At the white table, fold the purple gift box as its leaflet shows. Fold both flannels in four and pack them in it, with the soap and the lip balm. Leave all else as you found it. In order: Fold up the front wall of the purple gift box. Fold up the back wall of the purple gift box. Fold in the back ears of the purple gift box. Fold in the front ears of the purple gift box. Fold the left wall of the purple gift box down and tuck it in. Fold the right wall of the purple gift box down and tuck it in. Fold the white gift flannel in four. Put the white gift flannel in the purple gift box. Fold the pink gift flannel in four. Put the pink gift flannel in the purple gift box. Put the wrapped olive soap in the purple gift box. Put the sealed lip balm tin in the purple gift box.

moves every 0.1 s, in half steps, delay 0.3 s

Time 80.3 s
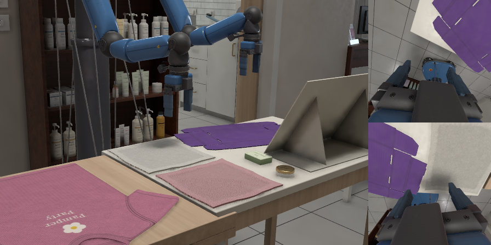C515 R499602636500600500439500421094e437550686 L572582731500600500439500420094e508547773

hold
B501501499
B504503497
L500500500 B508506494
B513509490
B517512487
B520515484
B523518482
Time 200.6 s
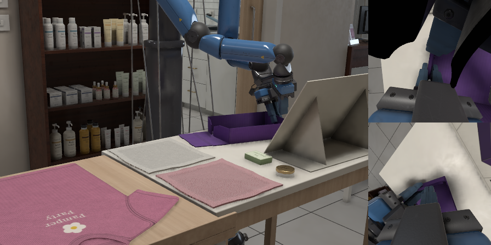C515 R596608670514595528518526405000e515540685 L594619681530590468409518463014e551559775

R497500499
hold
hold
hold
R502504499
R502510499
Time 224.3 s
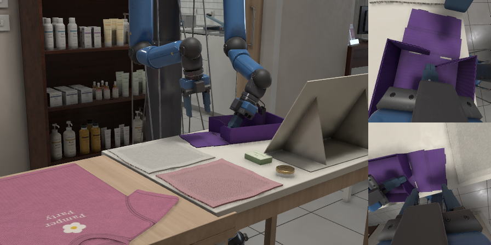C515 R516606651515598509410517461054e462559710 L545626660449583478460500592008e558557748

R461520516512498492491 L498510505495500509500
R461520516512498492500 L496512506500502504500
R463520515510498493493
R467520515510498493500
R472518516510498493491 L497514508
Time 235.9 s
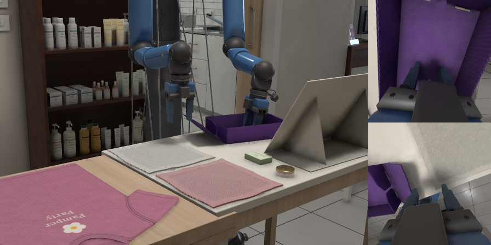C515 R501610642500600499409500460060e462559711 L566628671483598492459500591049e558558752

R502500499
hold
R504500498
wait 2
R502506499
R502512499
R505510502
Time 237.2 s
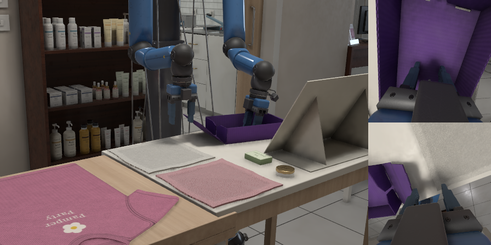C515 R502611642500600499409500460060e462559711 L566628671483598492459500591049e558558752

R529480510
R534480510
R537480513
R538482515
R538486515
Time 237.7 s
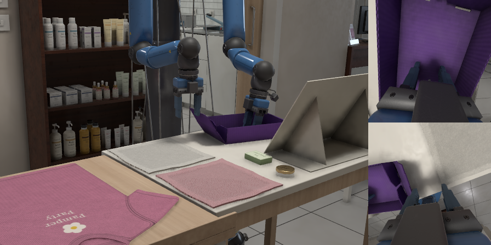C515 R508605645500600499409500460060e462559710 L566628671483598492459500591049e558558752

R538488515
R537492513
R537496513
R535500512
R532502511
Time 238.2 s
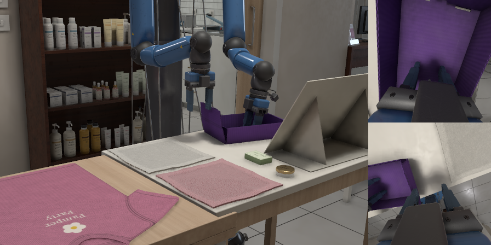C515 R518601649500600499409500460060e465559707 L566628671483598492459500591049e558558752

R532504511
R529508510
R527510509
R524512509
R524514509
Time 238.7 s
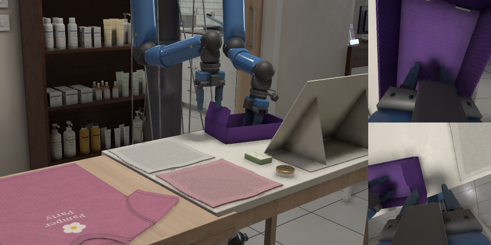C515 R527601653500600499408500460060e467559704 L566628671483598492459500591049e558558752

R521516508
R519518507502498499500
R519522507
R516524506
R513522505
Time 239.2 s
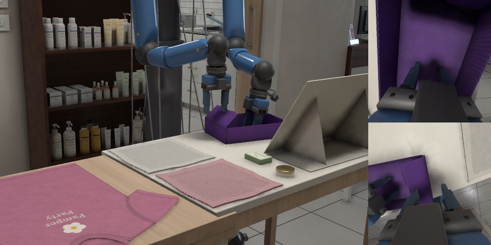C515 R533605656500600499408500460059e469559703 L566628671483598492459500591049e558558752

R510522502
R507520501
R504516500
R502512499
R502508499
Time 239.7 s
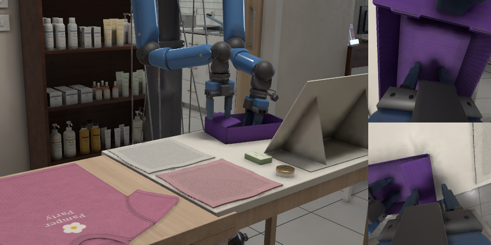C515 R536611657500600500409500459060e471559703 L566628671483598492459500591049e558558752

hold
hold
hold
R502508499501500502495
R502516499498500501500
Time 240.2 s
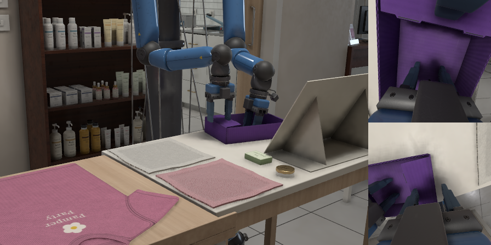C515 R536613657501600500409501459060e470559703 L566628671483598492459500591049e558558752

R502518499492500497500
R504516500487500495500
R502514499483500493495
R502512499480500492500
R499512498479500492495
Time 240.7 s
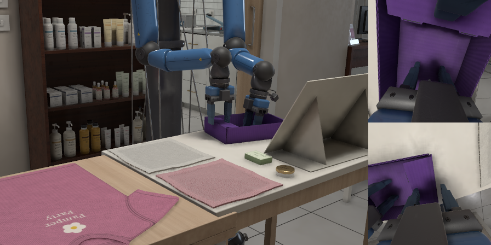C515 R536615657502600496409500459055e469559703 L566628671483598492459500591050e558558752

R499514498479500492500
R496514497480500496495
R497512499483500497500
R496510497483500501495
R494508496484500503500
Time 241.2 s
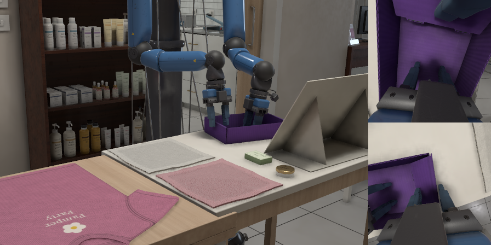C515 R537618657510597477409500459042e461559709 L566628671483598492459500591050e558558752

R494504496487498504495
R494504496487498506500
R494506496490500507495
R492506497493500508500
R492508497494500510495
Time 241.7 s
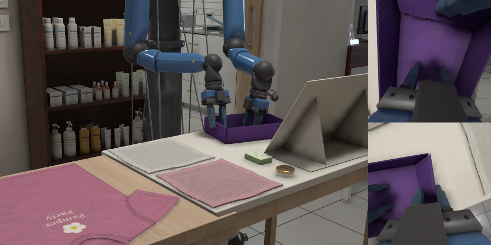C515 R536619657510592463409494459033e457559710 L566628671483598492459500591050e558558752

R491508495496502511500
R489508496498502510495
R487508495
R489508496500500504495
hold
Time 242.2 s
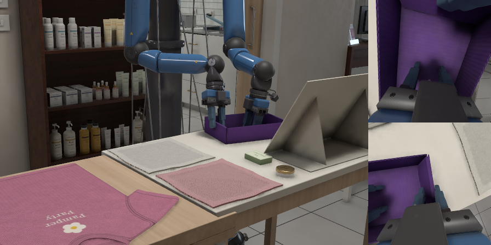C515 R534619656504590457410485460025e458559710 L566628671483598492459500591050e558558752

R489508496500500504495
hold
R489508496500500504504
hold
R489508496500502504500
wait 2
R489506496501500502500
R489504496
R489500496501502502500
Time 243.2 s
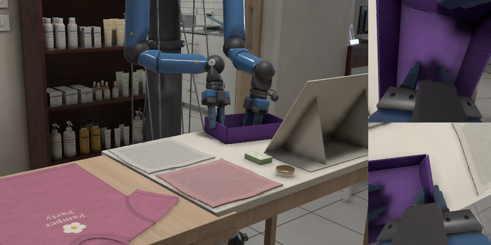C515 R534619656504590456410484459024e458559710 L566627671482598492459500591050e558558752

R492498497502502499500
R494496496502500499504
R495496498500500500500
hold
R495500498499500503504
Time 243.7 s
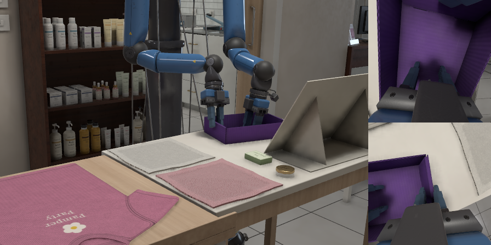C515 R534619656506591458409488460022e456559710 L566627670482598492459500591050e558558752

hold
hold
R495500498500500504500
R495500498499500507500
R495500498498500510500
R495502498498500510500
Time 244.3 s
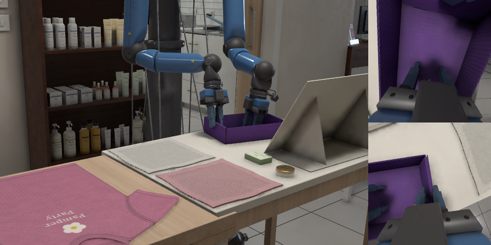C515 R534618656508591458409489460020e455559711 L566628670483598492459500591050e558558752

R495502498497500508500
R495502498497500508500
hold
hold
hold
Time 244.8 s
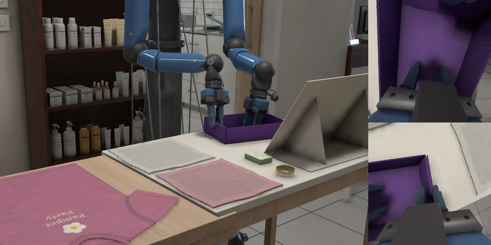C515 R534618656505590457409486460021e457559710 L566628670483598492459500591050e558558752

R500502500499498503510
R505500502501498502513
R508502503502500499500
R508504503502500499514
R507510501502500499500
R505514502501500497500
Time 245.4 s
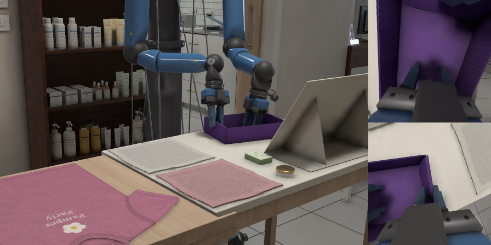C515 R534618656505590457410486460029e457559710 L566628670483598492459500591050e558558752

R504518500501500497500
R503526501503500496495
R502530499
R500532500
R499534498
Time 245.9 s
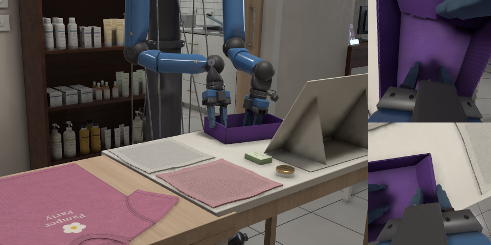C515 R536619657507590458409488460037e458559710 L566627670483598492459500591050e558558751

hold
R499534498
R497534499504500498495
R496534497503500496504
R496534497503500496504
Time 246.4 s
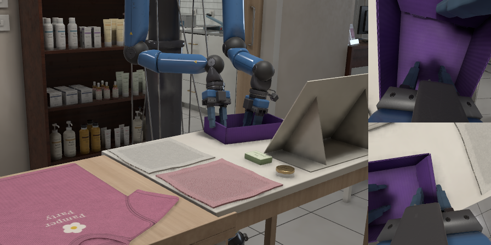C515 R535619657507590458409488460035e458559709 L566628670483598492459500591050e558558751

R495534498504500498504
R494534496
R494534496504500498504
R493532494
R493532494502500499504
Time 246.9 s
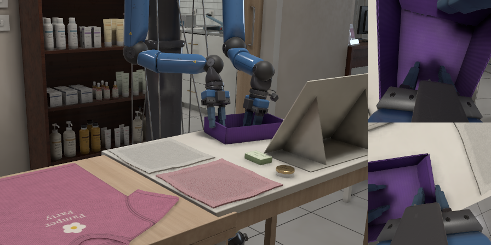C515 R535619656507590458409488460029e457559710 L566627670483598492459500591050e558558751

R491532495
R491532495502500499504
hold
R494534496502500499504
hold
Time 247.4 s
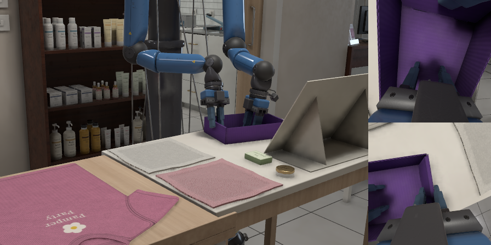C515 R534619656507591458409489460023e457559710 L566627670483598492459500591050e558558751

hold
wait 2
R494528496501500502492 L502506504
R496522497 L501498502
R497516499 L501490502
R500508500500500500500 L501482497500500500493
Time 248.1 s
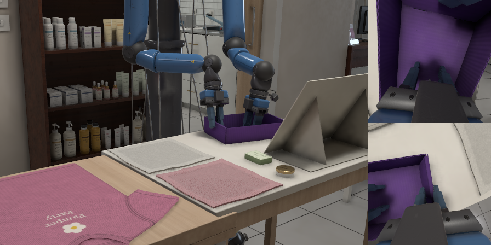C515 R534619656508591459409490460022e456559710 L566627670483598492459500591050e558558751

R500504500 L501478497
R503502501498500501500 L500476496
R503500501497500504500 L499474494504498503500
R502502499496500506500 L499470489
R499502498495500509500 L498470487504496505493
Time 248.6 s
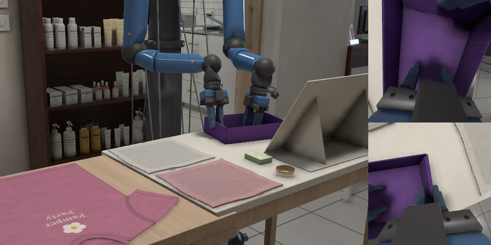C515 R534619656509591459409491459021e455559711 L566624671483598492459500591050e558558752

R497502499494500512500 L498472486504496505500
R497502499493500517500 L499474485506496504493
R497504499492500520500 L498476486507496506500
R497504499493500519500 L495478485505496506493
R496506497493500519500 L493482486506496504500
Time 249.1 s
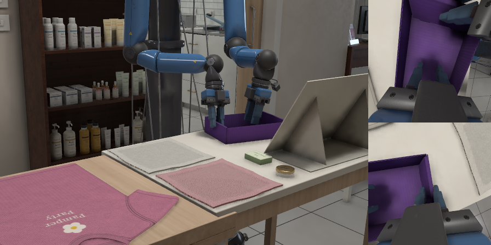C515 R534619656506590457409487460022e457559710 L566616668480598495456496590036e559557748

R495506498493498517500 L492486484506494504493
R495506498493498517500 L489490481506494504500
L483490477508492503494
R495508498496500511500 L475490476508492503500
L472492474508492503500
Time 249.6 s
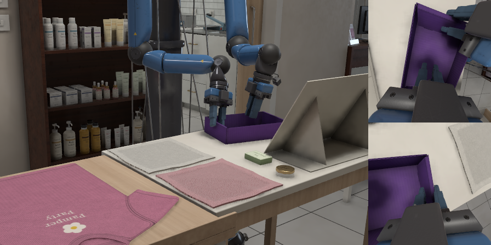C515 R534618656495588452412474461024e462559708 L565610664476597500453489587015e560556741

R494508496 L467492472508492503500
R492508497 L466492470508492503500
R491508495 L465494472508494503497
R491506495 L466494474506494504500
R491506495 L466496474505494502500
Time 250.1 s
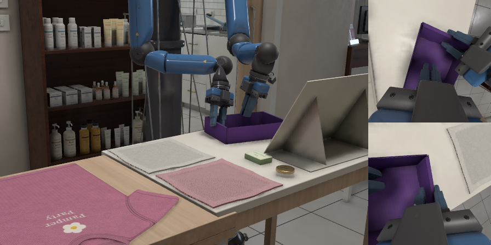C515 R534618656491586451413469462025e463559707 L558607657473596505447481583008e560553733

L467496478504496503500
R493506499501498502500 L470498483503498501500
R495508498502500499500 L472502487
R495508498503500496500 L472504489
R496508500502500495500 L474508492
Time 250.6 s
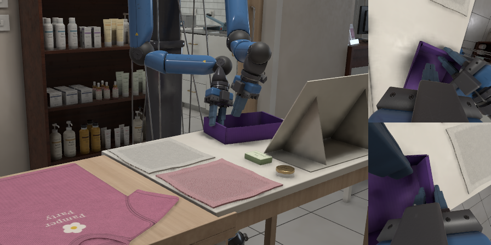C515 R534618656490586450413468462025e463559707 L548606650470595509443475578000e558549724

R497508499502500495500 L477510493
R497510499503500496500 L480510494
R497510499503500496500 L487508495
L495504498
L499500498
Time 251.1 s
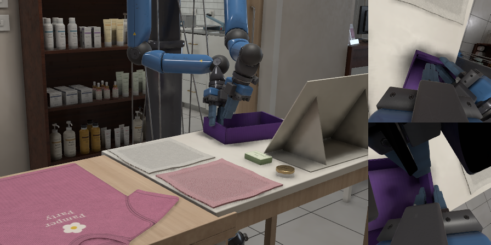C515 R533618656496588452412474461023e460559708 L541607647471595510443474578000e556547721

hold
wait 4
L501502497
hold
L502500499
hold
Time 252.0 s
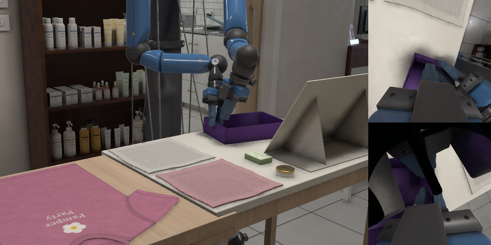C515 R533618656498588453411477461022e459559709 L539608647470595509443474578000e555547721

R497510499501500502510
R500506500501500502506 L499500498504500503500
R501502502502500504512 L499500498506502504500
R504502503501500506500 L501500497507504506500
R505504502498500505509 L502500499510504506500
R505506502497500508500 L500498500512502507500
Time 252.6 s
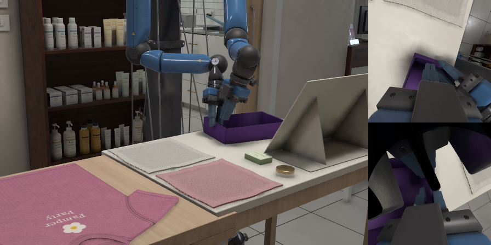C515 R533618656498588453411477461024e459559709 L539608646469595511443472578000e555547720

R503504501494500512505 L500498500512502507500
R503506501493500514500 L500498500511504508500
R503506501494500516504 L500500500510504506500
R503506501494500516500 L500500500507502506500
R500506500493500517500 L499498498506502504500
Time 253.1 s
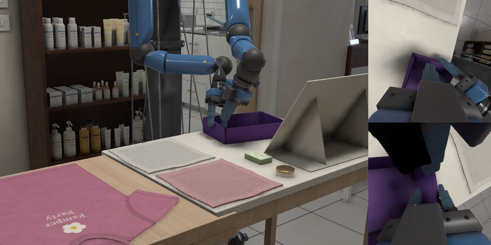C515 R534619656490586451413469462045e463559707 L539608646464591521448461576000e557542713

R500504500494500516500
R500504500495500513500
R500504500496500511500
R500504500497500508500
R500504500497500504500
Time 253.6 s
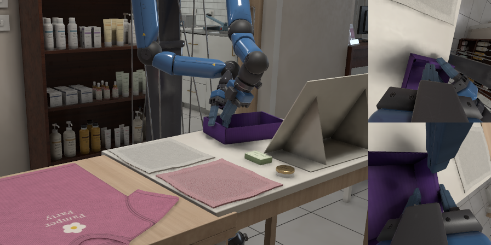C515 R535620657478581446419453464050e471559706 L539608646461588527451455575000e558538708

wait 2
R500502500500500500496
hold
R498502501502500499492
R498500501
R497500499
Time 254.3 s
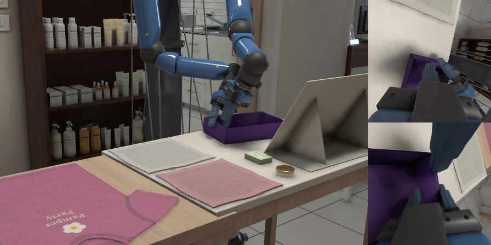C515 R535620656473578443422448466050e474559705 L539608646461588527451455575000e558538708

R497502499500500500494
R495500498
R495500498500500500493
R495500498
R495500498
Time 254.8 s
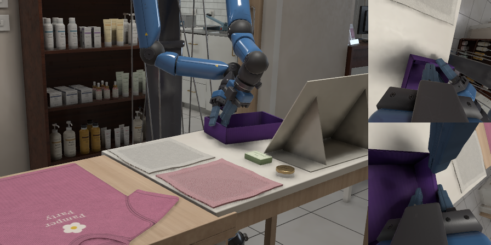C515 R534620656473578444422448465041e473559705 L539608646461588527451455575000e558538708

R494500496501500502493
R494498496501500502493
R495498498
R495498498
R495498498497500504493
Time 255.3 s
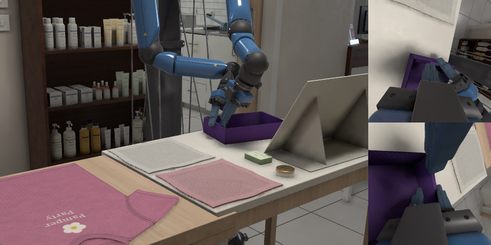C515 R533619656474579444421450465037e472559705 L539608646461588527451455575000e558538708

hold
R497498499
hold
R497500499
R497500499498500501492
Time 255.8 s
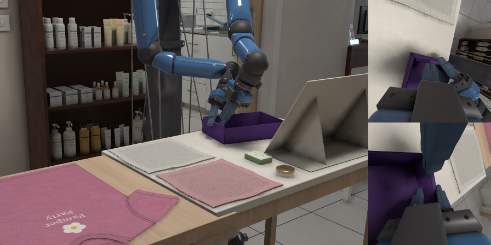C515 R532619656474579444421449465035e471559706 L539608646461588527451455575000e558538708

hold
R498500501499500503500
hold
R500500500499500503493
hold
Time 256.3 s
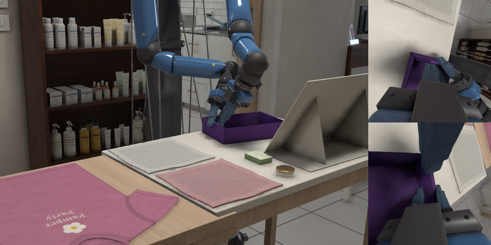C515 R532619655475579444421450465032e470559706 L539608646461588527451455575000e558538708

hold
hold
hold
R499504498499500503490
R499506498
R497508499500500500490
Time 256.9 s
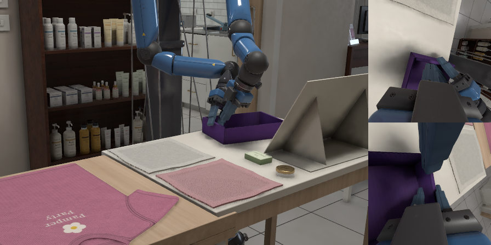C515 R532619655474579444421450465032e470559706 L539608646461588527451455575000e558538708

R497508499503500496490
R497508499503500496490
R497506499502498495490
R497506499504498494490
R499506498504500494490
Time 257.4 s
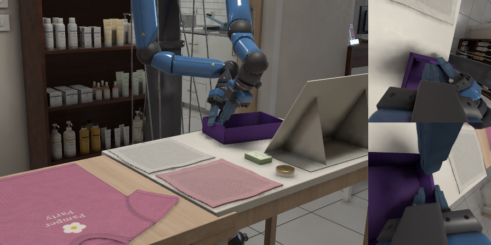C515 R532618655476580445420451465027e470559706 L539608646461588527451455575000e558538708

R499506498504500494490
R499506498504500494490
R500508500503500496490
R500508500501500497491
R500508500502500499491
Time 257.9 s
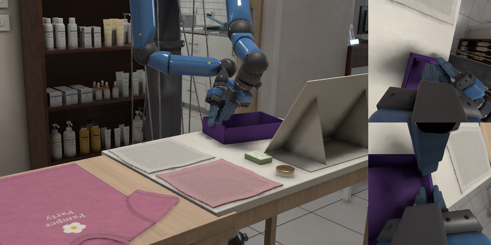C515 R532618655481582447417457463021e466559706 L539608646461588527451455575000e558538708

R500508500500500500491
R500508500500500500491
hold
hold
R500508500501500502505 L500502500
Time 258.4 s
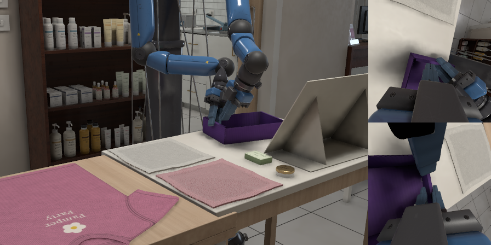C515 R531618655483584448416460463017e465559707 L539608646461588527451455575000e558538708

L500506500
L499510498
L499510498
L499510498
R499506498 L499510498
L499510498
R497506499 L499508498
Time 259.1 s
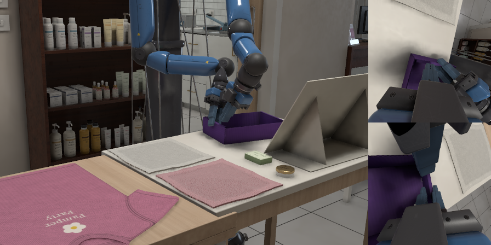C515 R531618655483583448416460463018e465559707 L539610646461588527451455575000e558537707

L499508498
L499508498
L500508500
L500510500
L500512500
